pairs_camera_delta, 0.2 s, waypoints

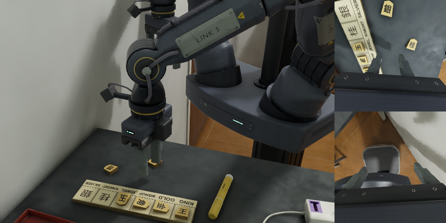R -11 -152 939, 1 88 48, -61 -38 70, 110. L -37 108 680, 0 88 48, 51 -41 75, 39. Camera 469, -1 -88 -48

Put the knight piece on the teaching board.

R: position x=-1 y=+0 z=+0 rotation rx=-0.1 ry=+0.0 rz=+0.1 | L: position x=+11 y=-19 z=+55 rotation rx=+0.5 ry=+11.3 rz=+5.7
